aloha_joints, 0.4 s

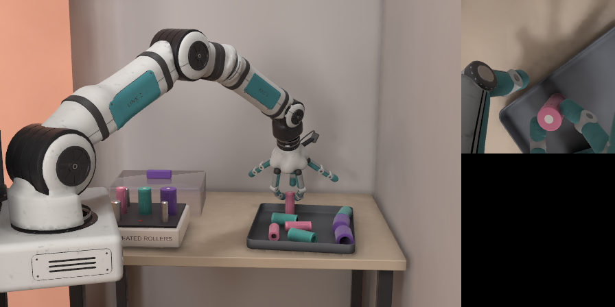R joints -36 57 62 17 40 142, 669 505 72, 20 38 -91, -42 -80 -42, 45, tips 0 -28 147, 113 -37 129, 19 25 147, -19 26 147, -113 -37 129. Torso joints 633. Base. Camera 84 -1135 554, 24 95 -22, 97 -25 0
[-0.631, 0.990, 1.077, 0.301, 0.696, 2.487, 0.29, 0.000, -0.028, 0.147, 0.113, -0.037, 0.129, 0.019, 0.025, 0.147, -0.019, 0.026, 0.147, -0.113, -0.037, 0.129, 0.633, 0.000, 0.000, 0.000]

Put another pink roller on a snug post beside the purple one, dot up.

[-0.636, 0.953, 1.113, 0.302, 0.700, 2.483, 0.15, 0.000, -0.024, 0.145, 0.107, -0.035, 0.134, 0.015, 0.020, 0.145, -0.015, 0.020, 0.145, -0.107, -0.035, 0.134, 0.633, 0.000, 0.000, 0.000]
